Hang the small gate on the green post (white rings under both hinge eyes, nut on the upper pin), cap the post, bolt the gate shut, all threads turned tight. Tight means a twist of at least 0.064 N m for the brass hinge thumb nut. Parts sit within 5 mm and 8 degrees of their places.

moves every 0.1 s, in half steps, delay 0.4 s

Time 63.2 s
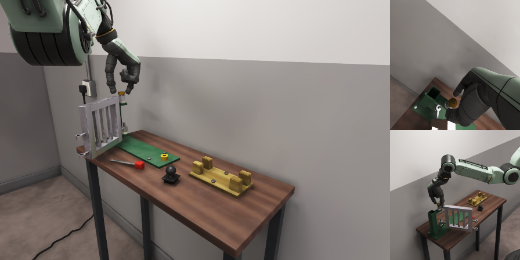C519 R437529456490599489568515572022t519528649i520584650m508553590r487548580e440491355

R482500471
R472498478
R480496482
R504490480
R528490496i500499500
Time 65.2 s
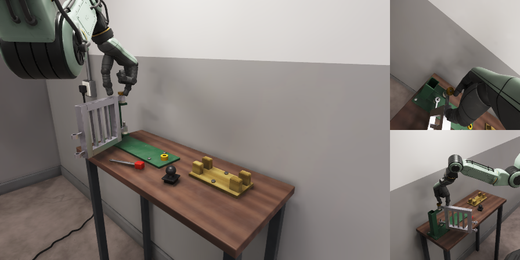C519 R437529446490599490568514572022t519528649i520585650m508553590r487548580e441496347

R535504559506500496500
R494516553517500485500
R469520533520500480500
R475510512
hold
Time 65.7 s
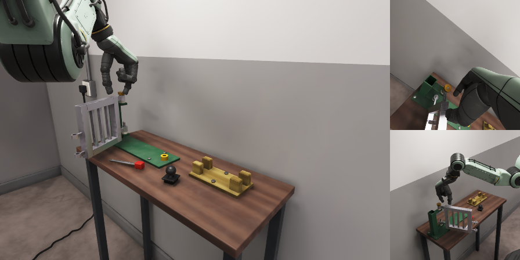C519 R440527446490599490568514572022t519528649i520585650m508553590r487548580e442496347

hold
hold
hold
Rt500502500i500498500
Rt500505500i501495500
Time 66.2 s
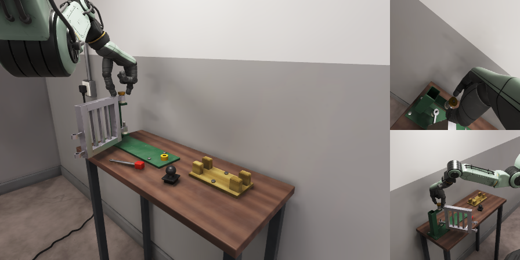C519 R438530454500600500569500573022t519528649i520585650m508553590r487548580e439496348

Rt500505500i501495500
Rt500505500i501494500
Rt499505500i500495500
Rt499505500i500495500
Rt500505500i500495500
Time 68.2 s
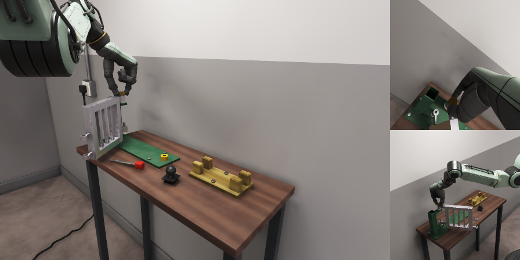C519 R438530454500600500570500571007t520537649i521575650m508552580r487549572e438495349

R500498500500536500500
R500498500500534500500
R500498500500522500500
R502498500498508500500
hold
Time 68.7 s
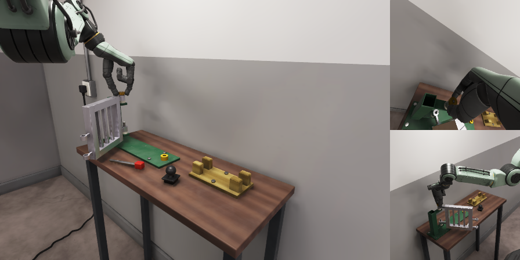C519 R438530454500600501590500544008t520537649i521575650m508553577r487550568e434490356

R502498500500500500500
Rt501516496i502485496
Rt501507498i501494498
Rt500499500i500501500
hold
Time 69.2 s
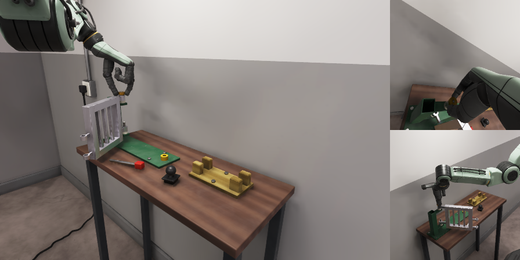C519 R438530454500600500597500525008t520537649i521574650m508554576r487552568e432486360

Ri500501500
Rt500500499i500501500
Rt500499500i500502500
Rt500495500i499506500m500500502r500499502
Rt500492500i499507500m500498505r500498506
Rt500494500i499506500m500500507r500499506
Rt500497500m500500507r500499507
Rm500500504r500499506
Rt500501500m500500503r500498505
R496500502498492504500m499500503
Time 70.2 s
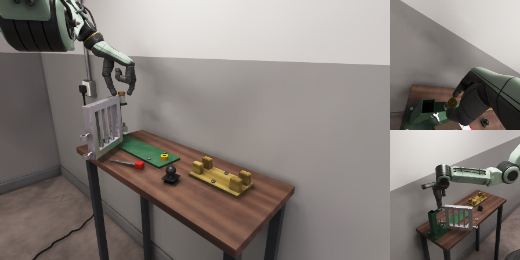C519 R439530454500600500597500525020t519529649i520582650m508553579r487550572e432486360

R494498504498484506500
R495496506499478508500m500500503
R493496509497474510500m500500502
R491496509495472510500m500500502
R491496511495472510500
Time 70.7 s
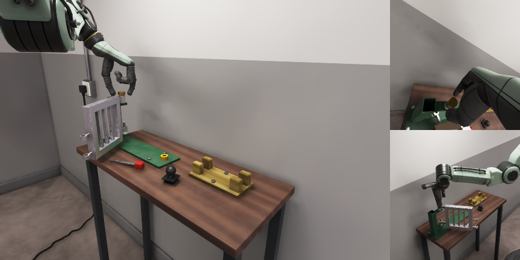C519 R438530455498600500596502529022t519528649i520585650m508553586r487549579e433486360

R493496509495476508500
R495496506497482506500m500500501
R496498504498490504500
hold
hold
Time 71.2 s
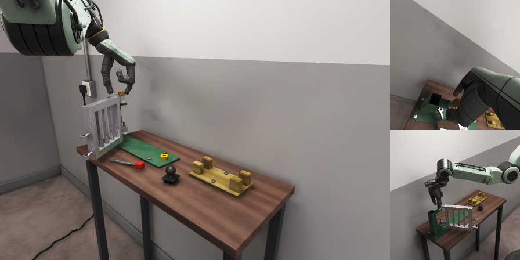C519 R435529457490599494585512552022t519528649i520585650m508553589r487548579e436487359

R509500487
R514500473
R515500469
R513500469
R503500468
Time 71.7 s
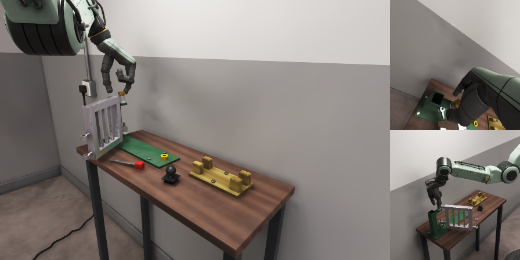C519 R435529457488599492581514557022t519528649i520585650m508553589r487548579e437487359

R491500469
R480500474
R476498480
R494494480i500498500
R519490484
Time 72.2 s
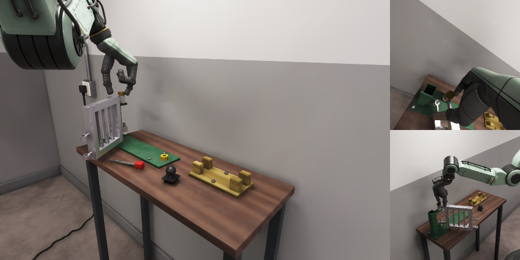C519 R437529449488599492581514557022t519528649i520586650m508553590r487548579e439493352

R540492519i500499500
R543498559
R500506570
R455512558
R464506521
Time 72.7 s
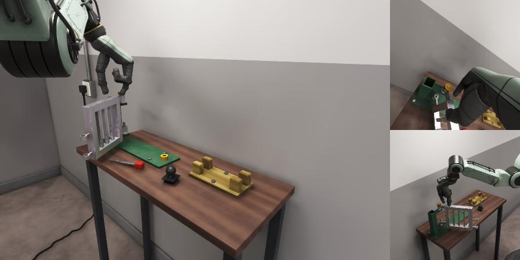C519 R437527444488599492581514557022t519528649i520584650m508553590r487548579e438496348

R499500482
R515498467
R517500466
R503502468
R490502471
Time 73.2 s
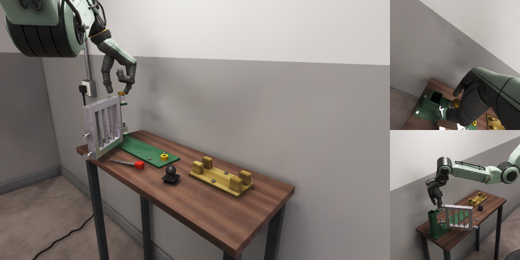C519 R435529456488599491581514557021t519528649i520584650m508553590r487548579e437488359

R478500476
R476498480
R496494478
R519490484
R538492521
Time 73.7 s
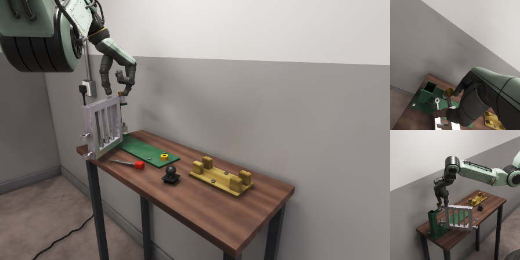C519 R436529447488599492581514557022t519528649i520585650m508553590r487548579e438494351

R543498555500500498500
R515510555509500487500
R479522536518500476500
R475516512515500483500
R488504501
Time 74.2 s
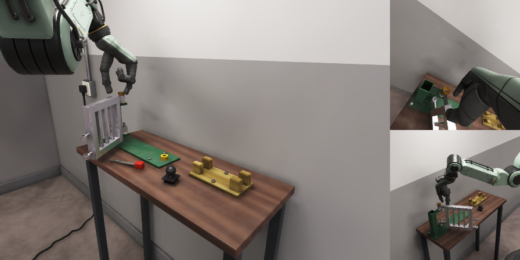C519 R440527447488599492581514557022t519528649i520584650m508553590r487548579e439495350

hold
hold
hold
hold
Rt500504500i500496500
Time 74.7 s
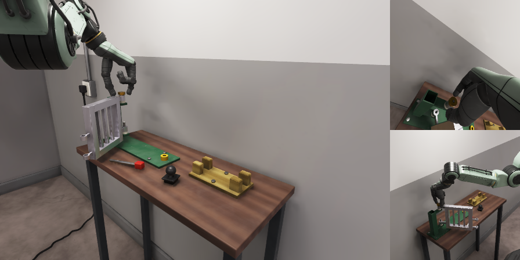C519 R438530454500600501582500557022t519528649i520584650m508553590r487548579e436493352

Rt500505500i500494500
Rt500505500i500494500
Rt500505500i501494500
Rt500504500i501494500
Rt500504500i501494500
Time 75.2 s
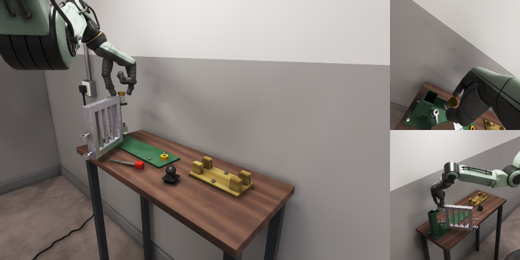C519 R438530454500600501582500557019t519530649i520583650m508553590r487548579e436493352

Rt500504500i500499500
Rt500505499i501493498m500500499
Rt501512496i502486495m500499496r500500497
Rt502518494i503481493
Ri503482494m500500496r500500496
Ri503482494m500500496r500500497
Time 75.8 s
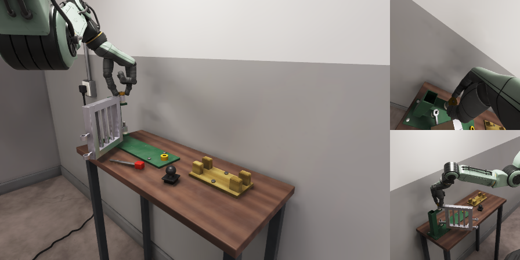C519 R438530454500600501582500557010t520536649i521576651m508553590r487548579e436493352

Rm500500496r500500497
Rm500500496r500500497
Rm500500496r500501497
R500498498500508500500
R500498498500522500500m500500496r500501497
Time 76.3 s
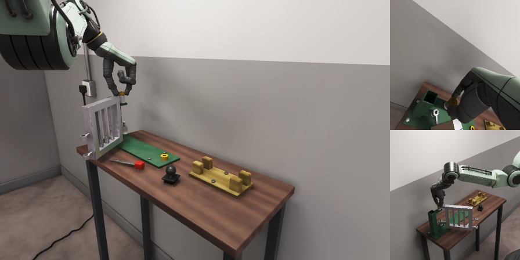C519 R438530454500600501582500557007t520537648i521574650m508552584r487549575e436493352

R500498500500532498500
R500498500498536498500m500501497r500501497
R500498498498536500500
R500498498500536500500
R500498498500536500500r500501499
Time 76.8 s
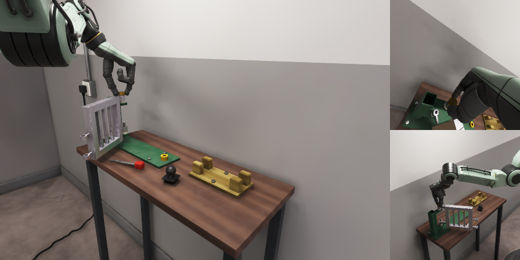C519 R438530454500600501586500551007t520537648i522574650m508552579r487550571e435492353

R500498498500536500500
R500498498500528500500
hold
Rt505517495m500501500
hold
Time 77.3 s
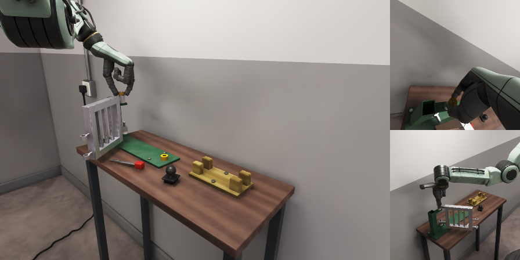C519 R438530454500600501599500515008t518537648i522574650m508553576r487551568e432484362

hold
R500498500500516500500
R500500500500532502500
R500500500500536502500
R500498500498534500500t507518495
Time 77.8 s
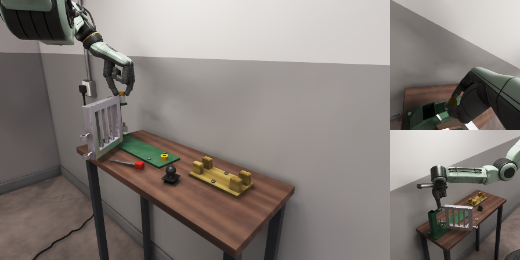C519 R438530454500600501600499506008t518537648i522574650m508554576r487551567e431481365

R500498498498522500500
hold
Rt510518495
hold
hold
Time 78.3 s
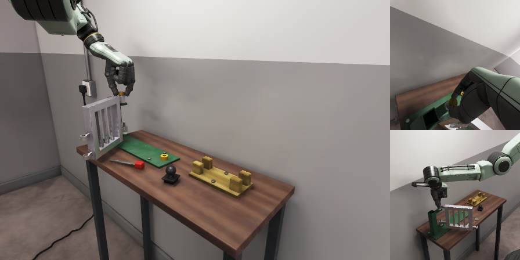C519 R438530454500600500598500479008t515537648i522574650m508554576r487551567e429472373

hold
Rt505509498i501491498
Rt499500500i501500500
Ri500501500
Rt500499500
Rt501499500i500500499
Rt501499500i500501500
Rt501495500i499505500m500500501r500500501
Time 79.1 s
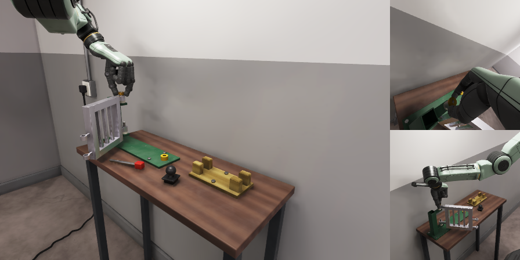C519 R438530454500600500597500478009t517536648i522575650m508554576r487551567e429471373

Rt503491500i498510500m500499506r500498506
Rt503489500i498511500m500500507
Rt502491500i499510500m500500507r500499506
Rm500500507r500499506
Rm500499506r500499506
Rm500499505
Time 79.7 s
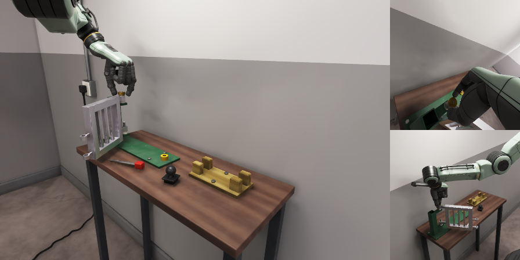C519 R438530454500600500597500477021t518528649i521583650m508554579r487550571e429470374

hold
R500494500
R500480500
R500472500506494500500
R500474498512486497500
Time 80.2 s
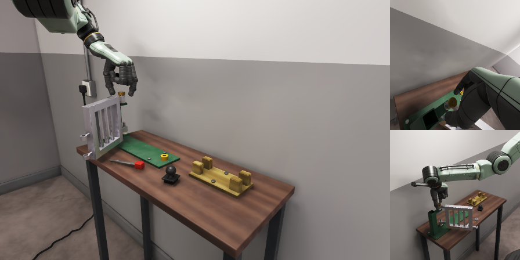C519 R438530454500600500597500477031t519522649i520591650m508553588r487548579e429470374

R501476492516480497500
R503478486518478499500
R506484475516476499500
R509488461512476499500
R512492451508476499500
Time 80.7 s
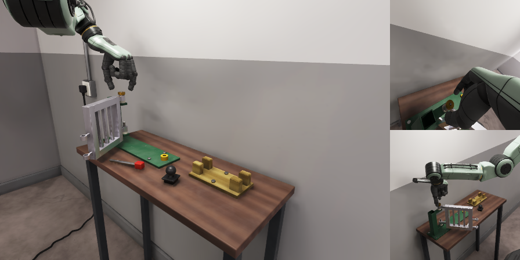C519 R438525454501600505598500483031t519521649i520591650m508553590r487548579e429475370

R507496439506472500500
R496502428504470500500
R474516428502470500500
R457532437500472500500
R465546461498482498500
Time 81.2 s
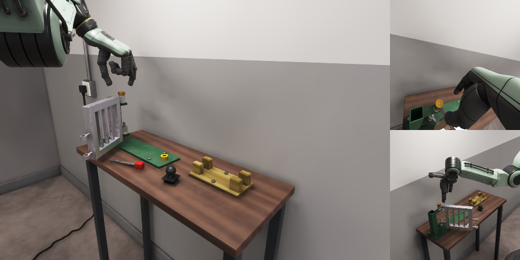C519 R440520445498598518600500508031t519521649i520591650m508553590r487548579e433492352

R485556485496494498500
R498552498496498500500
R502540502
R510522497500496500500
R517506493500488500500
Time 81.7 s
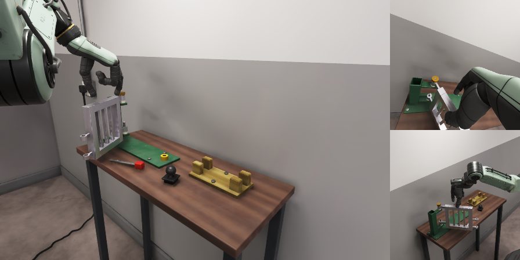C519 R432528430495598518595499531031t519521649i520591650m508553590r487548579e436504332

R526500494500484500500
R530500496500482500500
R534500497500480500500
R534498499500478500500
R536500499500478500500
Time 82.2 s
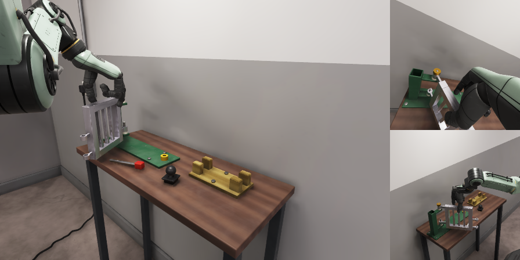C519 R435535429494598516593500537032t519521649i520591650m508553590r487548579e438506327

R536500503502478500500
R537500507502478500500
R537500509500478500500
R535500511500478500500
R533500513500480500500
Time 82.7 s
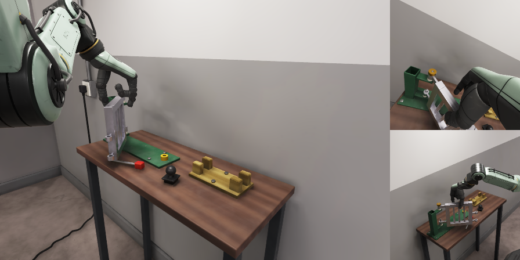C519 R443535428491599515585500553032t519521649i520591650m508553590r487548579e444508321

R529500516502482500500
R527500516502482500500
R525500516500482500500
R521500516500484500500
R517500513500488500500
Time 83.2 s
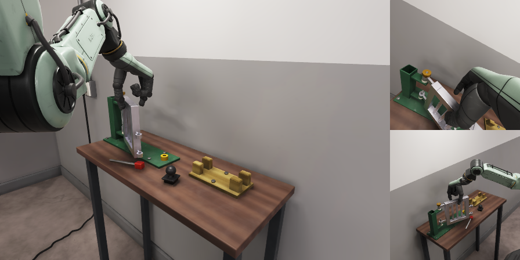C519 R454535431488598512570500571032t519521649i520591650m508553590r487548579e448509319

R513498511502490500500
R509498509502492500500
R506500505500496500500
hold
R500500500
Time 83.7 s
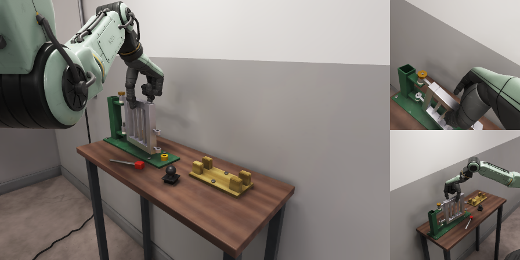C519 R460536435486598510558500581032t519521649i520591650m508553590r487548579e451508321

hold
hold
R500478500500496500500t500503500i499497500
R502452494500492500500i500498500
R508434475500488500500t501508499i501492499m500500498r500500499
R516432453500482500500t500502500i500497500m499500500r500500501
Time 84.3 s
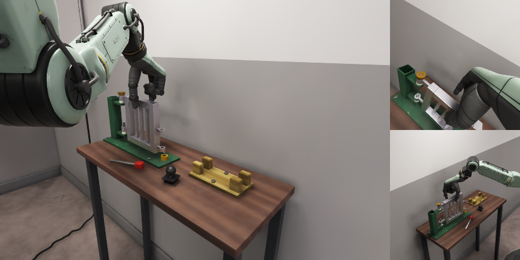C519 R461535436485598510556500583032t519521649i520591650m508553590r487548579e452508322

R522456426500480500500t500503500i500496500r499500500
R527484408498480500500t500509499i500491499m500500498r500500497
R532508401498482500500t500499500i500501500m500500501r500500501
R534524403498482500500t500498500i499503500r500500501
R539538409498482500500m500500502r500500502
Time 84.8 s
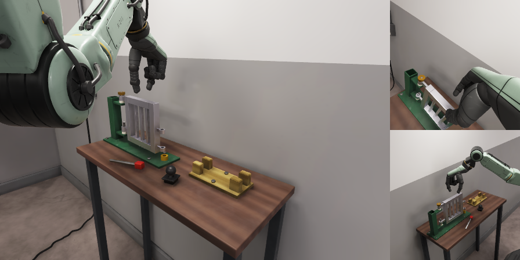C519 R463521429485598509546499589024t520526648i520585650m508553589r487548579e453508322

R543548418498484500500
R546560430498486500500
R549570440500486500500
R550576448500486500500
R548580454498488500500
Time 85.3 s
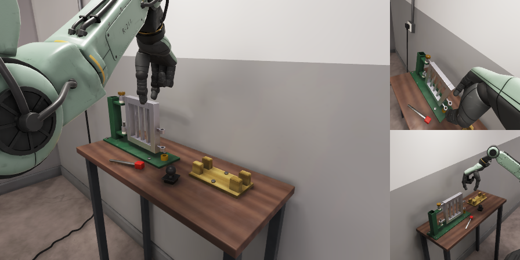C519 R472526402484598506530499595024t519527648i520586650m508553590r486548580e452512300

R543584462498488498500
R534582471500488498500
R519566484500490498500
R507548493500494498500
R502524498
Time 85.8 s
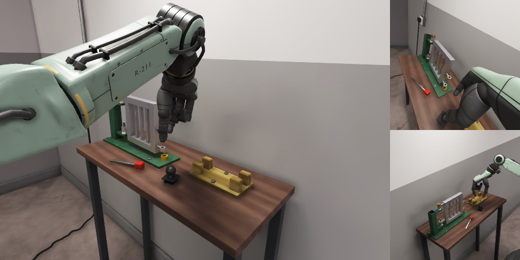C519 R485547387482598503517500599024t519526648i520586650m508553590r486548580e446512287

hold
R500500500
hold
hold
hold
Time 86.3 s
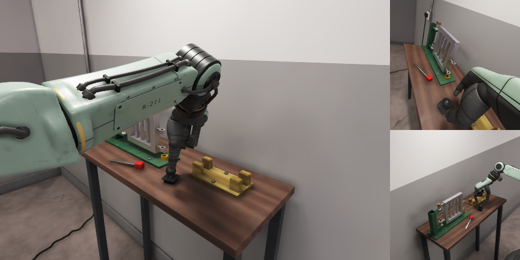C519 R489560384483598502511499599024t519526648i520586650m508553590r486548580e444511287

R491510507
R485524513
R487530511
R493528507
R496528502
R500524500
hold
